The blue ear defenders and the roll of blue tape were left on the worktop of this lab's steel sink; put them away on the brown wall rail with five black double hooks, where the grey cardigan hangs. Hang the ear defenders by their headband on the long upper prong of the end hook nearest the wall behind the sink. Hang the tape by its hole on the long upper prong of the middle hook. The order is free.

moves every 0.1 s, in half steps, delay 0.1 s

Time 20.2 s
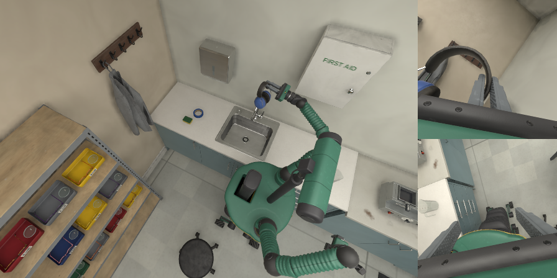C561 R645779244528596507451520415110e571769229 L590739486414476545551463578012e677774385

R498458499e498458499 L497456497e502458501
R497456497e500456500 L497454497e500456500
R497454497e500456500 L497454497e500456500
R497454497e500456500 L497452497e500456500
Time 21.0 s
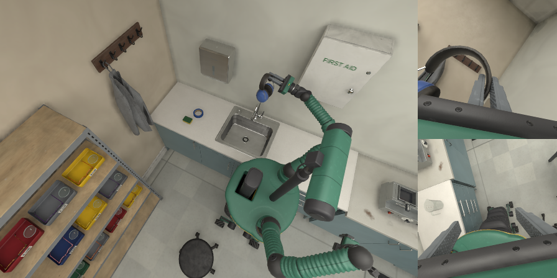C561 R645762244528596507451520415110e571751229 L590722486414476545551463578012e678756385

R497480497e497478497 L497478497e502478501
R497486497e500488500 L497484497e500488500
hold
hold
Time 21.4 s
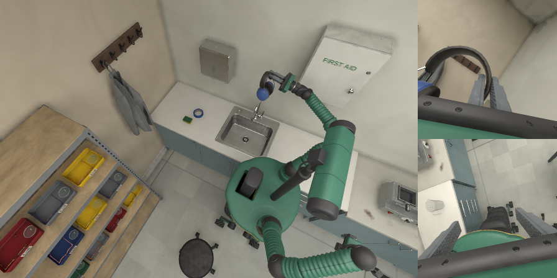C561 R645759244528596507451520415110e570746228 L590719486414476545551463578012e678751385

hold
hold
B498501500
B493501500
B487501500
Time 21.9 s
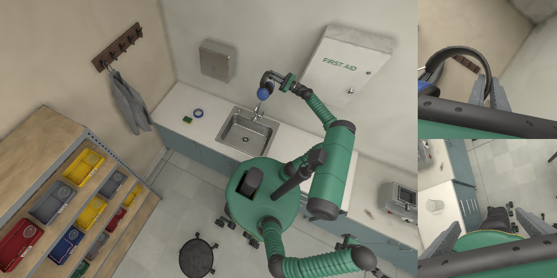C561 R645759244527596507451520415110e570746229 L590719486414476545551463578012e678751386

B480501500
B473502501
B466502501
B460502501
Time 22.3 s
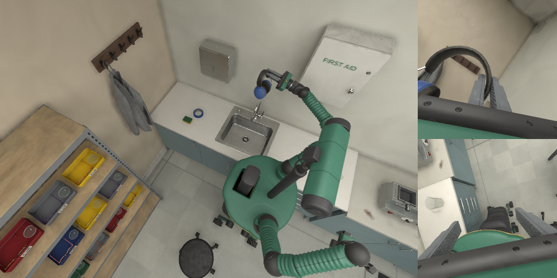C561 R639759249527596507451520415110e563746233 L584718490414476544551463578012e671751390

B455503501
B450503501
B445503501
B440503501
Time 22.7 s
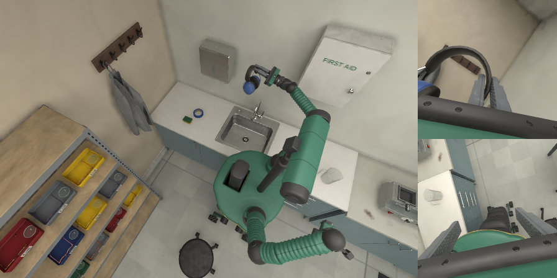C561 R622759260527596507451520415110e547746244 L566719501414476544550463578012e654751401

L492498501 B437504501
B434504501
B432504501
B430504501
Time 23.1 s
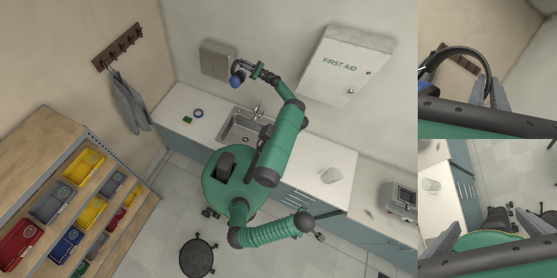C561 R599759275527596507451520415110e524746258 L542719516413476544550463578012e631751416

B428505501
B428505501
B429504501
B429504501
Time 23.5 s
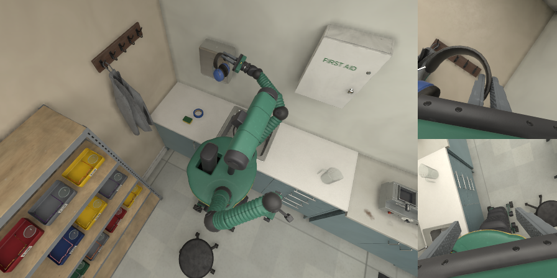C561 R573759292527596507452520415110e498746275 L515719533413476544550463578012e605751433

B430504501
B433504501
B436504501
B439504501
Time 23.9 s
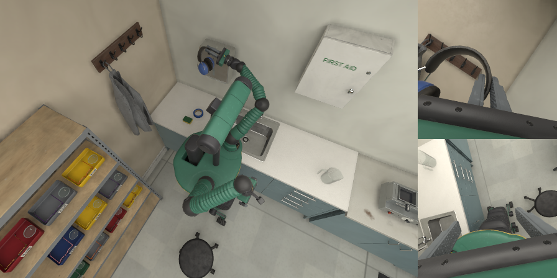C561 R547759309528596507452520415110e472746291 L488719550413476543550463579012e578751450

B443503501
B448503501
B453503501
B459503501
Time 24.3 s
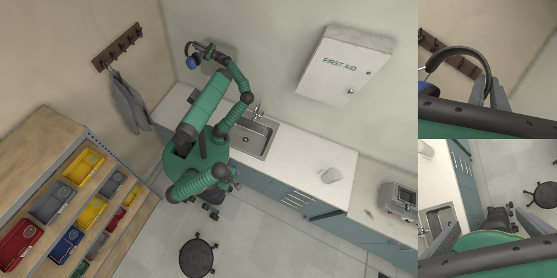C561 R525758323528596507452520414110e451746305 L466719564413476543549463579012e557751464

B464502501
B470502501
B477501500
B484501500
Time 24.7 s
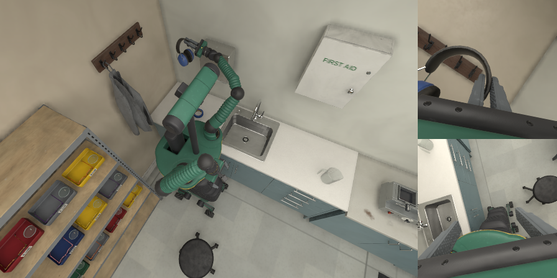C561 R512758331528596507453520414110e438746313 L451719572413476543549463579012e543751472

B490500500
hold
hold
hold
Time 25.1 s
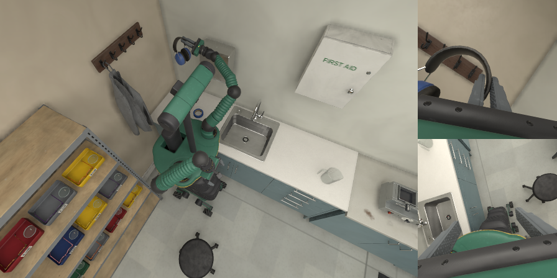C561 R507758334528596507452520414110e434746316 L447719575413476543549463579012e539751475

hold
hold
hold
hold
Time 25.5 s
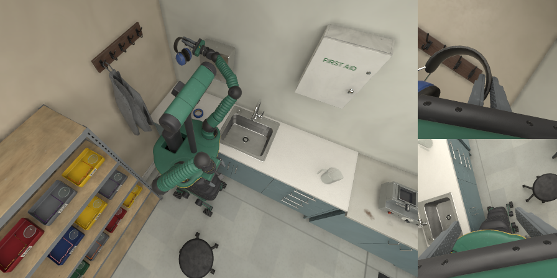C561 R508759333527596507452520414110e434746316 L449719574413476543549463579012e539751475

hold
hold
hold
B496500500
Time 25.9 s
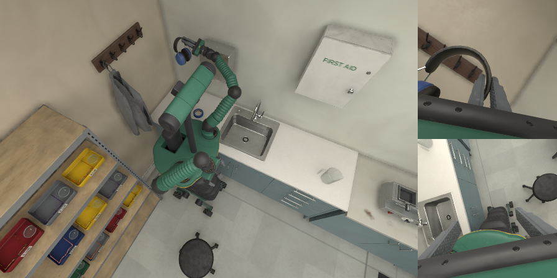C561 R508759333527596507452520414110e434746316 L448719574413476543549463579012e539751475

B487500501
B475500501
B463501502
B453501503
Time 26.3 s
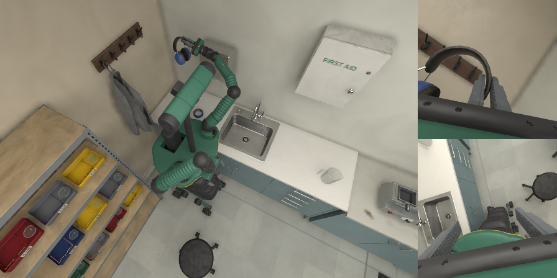C561 R504759336527596508453520414110e425746321 L444718576413475543549463579012e529751480

B446501503
B440500503
B436500503
B436501504
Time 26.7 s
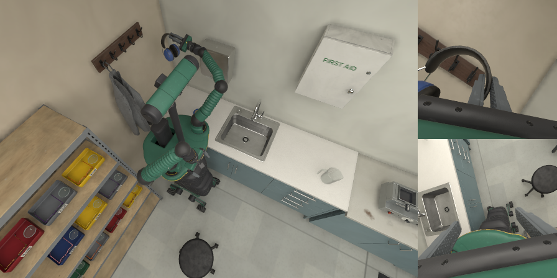C561 R484758348527596507453520414110e409746329 L421719588412476542548463579012e513751490

B438501504
B442501503
B448501503
B457501502
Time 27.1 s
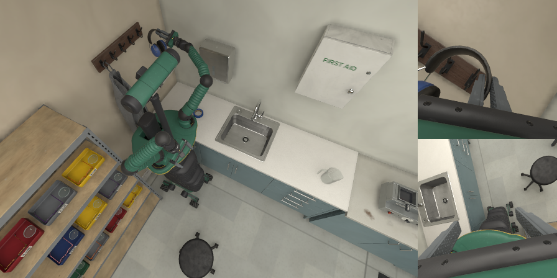C561 R460758361527596508454520413110e387746342 L395719601412476541547463580012e488751503

B467500502
B479500501
B491500500
hold
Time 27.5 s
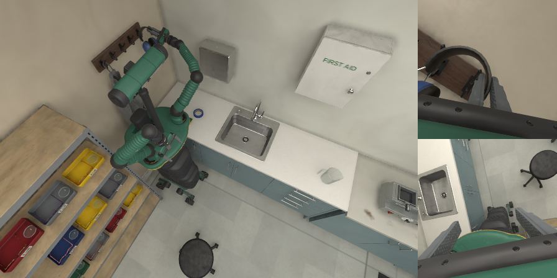C561 R446758370528596507455520413110e374746349 L379719609412477541547463580012e474751511

hold
hold
hold
hold
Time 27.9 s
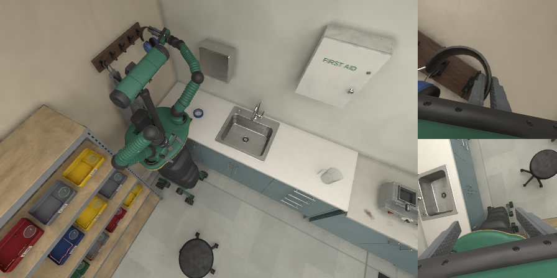C561 R449759368527596508455520413110e374746349 L383719607412476541547463580012e474751511

hold
hold
hold
hold
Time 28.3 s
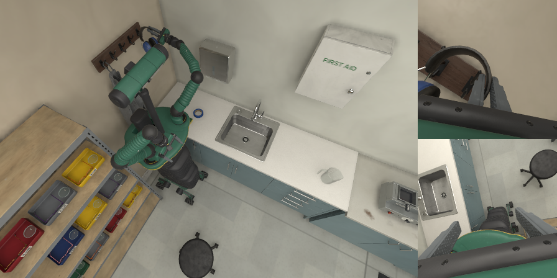C561 R447758369527596508455520413110e374746349 L381719608412476541547463580012e475751511

L494496516502498504500
L484500537502496507500
L470504551501496508500
L459506551500498506500
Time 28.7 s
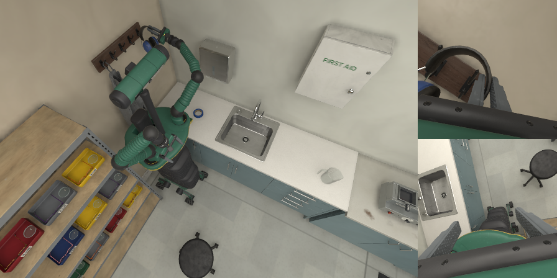C561 R448759368527596508455520413110e374746349 L380719612412473538546463581012e473754520

L449506541500498503500
L450506528499498502500
L457512516499498502500
L467518508499498502500
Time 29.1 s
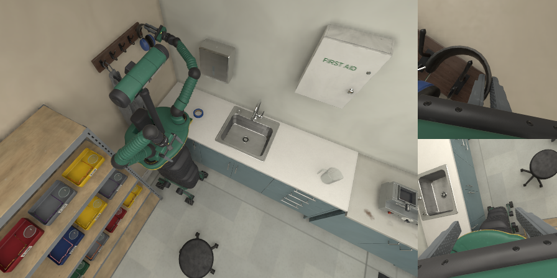C561 R448758369527596508455520413110e374746349 L372721621412471536545464581012e468757528

L475522505500496500500
L479526506500496500500
L482524506500496503500
L485522505500496503500
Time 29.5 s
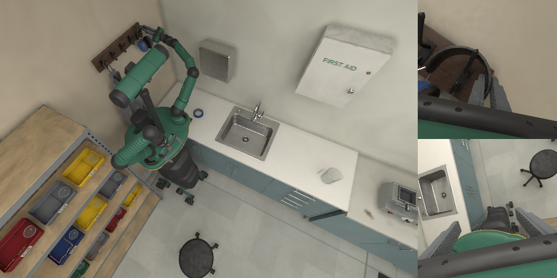C561 R448759368527596508455520413110e374746349 L366726623411471534544464582012e465761533

L487520502500496503500
L489516501502498504500
L491508498
hold
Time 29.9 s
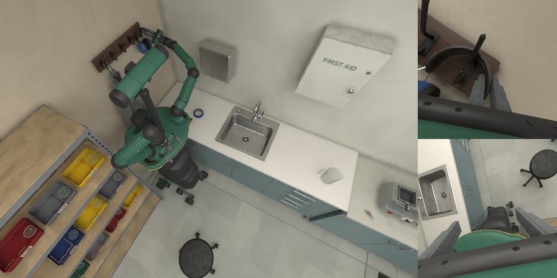C561 R448759369527596508455520413110e374746349 L363731625411468532543464583012e465766537

hold
hold
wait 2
L502496491
hold
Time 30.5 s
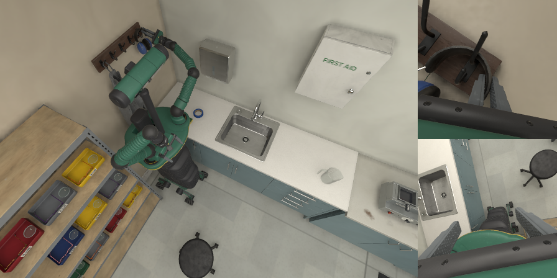C561 R447759369527596508455520413110e374746349 L363732625411468532543464583012e465767538

hold
hold
L504496493503498500518
hold
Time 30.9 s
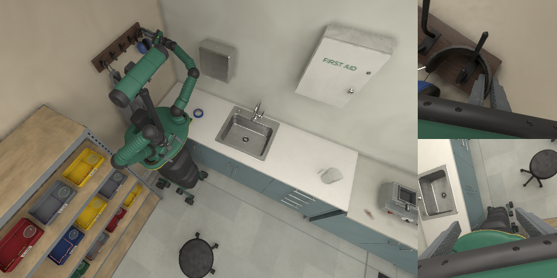C561 R447759369527596508455520413110e374746349 L363732624411468532543464583012e466766537

hold
hold
hold
hold
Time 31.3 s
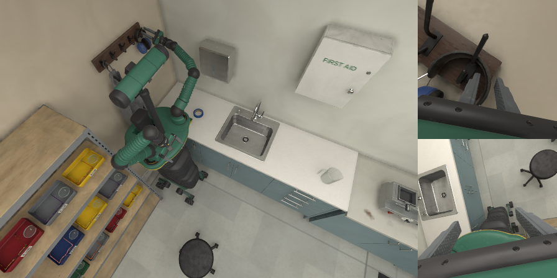C561 R448759368527596508455520413110e374746349 L364732624411468531542464583030e466767538

hold
hold
L497496497
L495496496
L495498496
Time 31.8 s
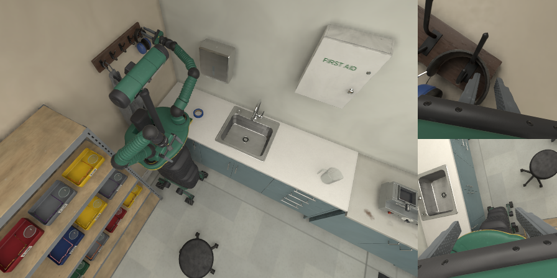C561 R448759368527596508455520413110e374746349 L363732624411468531542464583030e466767538

hold
hold
hold
L518504492499502502500
L540512484497502500500
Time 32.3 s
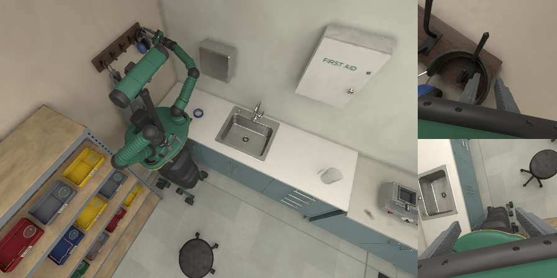C561 R448759368527596508455520413110e374746349 L363732624411468531542464583030e467767537

L556518477497502500500e547496464
L564518471497502497500e549494455
L572524465493504496500e555492442
L578530461488508495500e558486426
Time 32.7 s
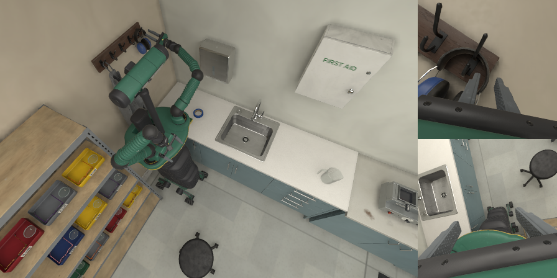C561 R448759369527596508455520413110e374746349 L376737620412469535544466583030e478766528

L581542461482512493500
L580558466477516490500
L564580478471516488500
L544598495468518488500
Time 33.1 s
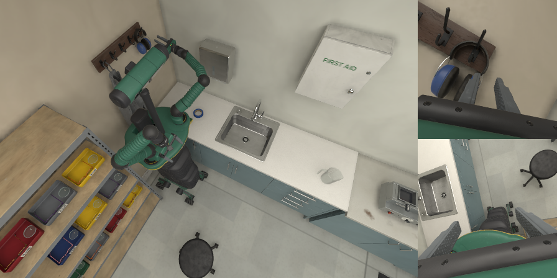C561 R448759368527596508455520413110e374746349 L391745613414477546551474582030e486764514

L522612514468518488500
L510618522469518490500e503500490
L506620524469518490500e503504500
L507620522468518488500
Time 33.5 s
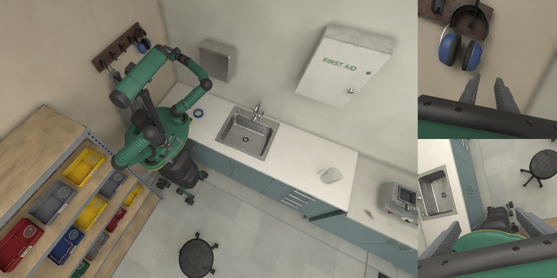C561 R448759368527596508455520413110e374746349 L398768614420495560560488579030e490763506

L510620516469520487500
L512620510471520488500
L515620505469518490500
L516618500468518488500
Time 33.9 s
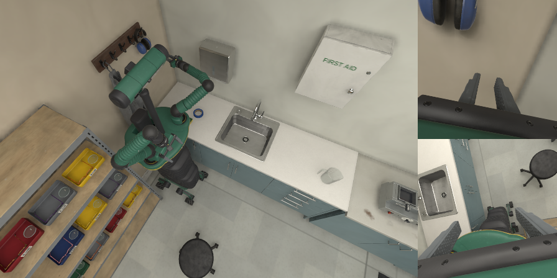C561 R448759368527596508455520413110e374746349 L401797619430517570571502570030e496776510

L517618496469520487500e524578521
L518618492472520487500e518572518
L520618486471518488500e508552515
L523616483471518488500e502532513
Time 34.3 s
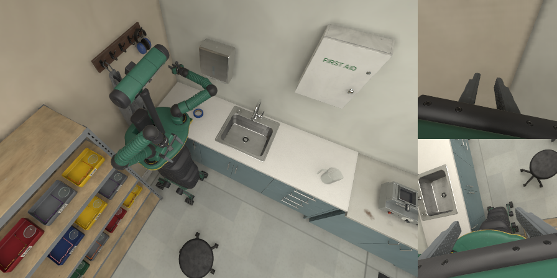C561 R448759368527596508455520413110e374746349 L405819618441534573579509560030e500788513

L524614478469518487500e501528514
L525614474470518485500
L526614467470518485500
L528612464472520487500e495520515
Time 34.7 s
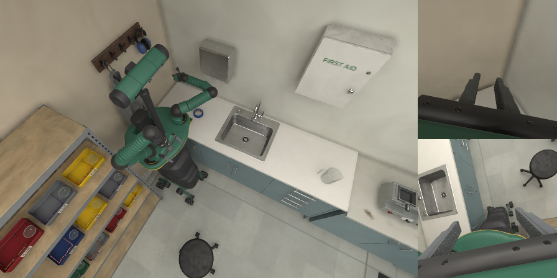C561 R448759368527596508455520413110e374746349 L410843614454554570587513548030e500795516

L530610459471520488500e494524516
L529608457469520487500e494522519
L532604451470518485500e492518519
L533602446470518485500e487518521
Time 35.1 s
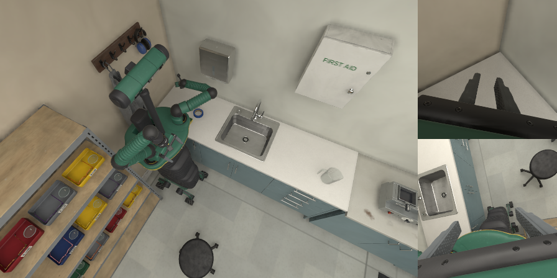C561 R448759368527596508455520413110e374746349 L417867606468571563594514532030e499800519

L533602444470518485500e492518519
L535598441470518485500e487524521
L539594436472518487500e495522512
L543588431474518488509e500524503
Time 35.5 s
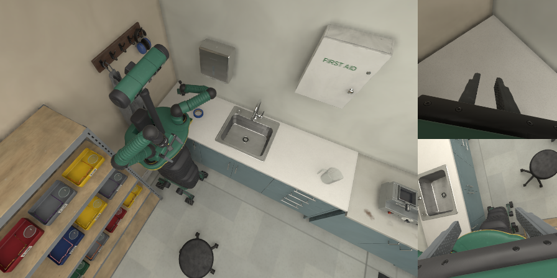C561 R448759368527596508455520413110e374746349 L425892593485587548598508515030e498807522

L550578427478516489500e507520492
L554570422479512490508e514518478
L554556422484510491500e517516467
L551544428487508494503e518510463
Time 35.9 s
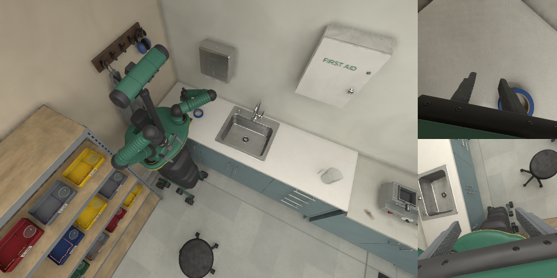C561 R448759368527596508455520413110e374746349 L435907580495593536600504505047e499810520

L540530444490506497500e515506468
L527520462493504496500
L513508482
L502502494
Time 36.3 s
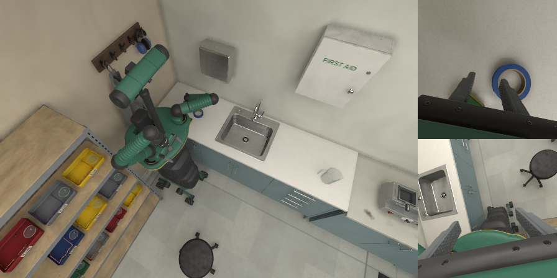C561 R448759368527596508455520413110e374746349 L443914568499596529600501500050e503812513

L498498499
hold
hold
hold
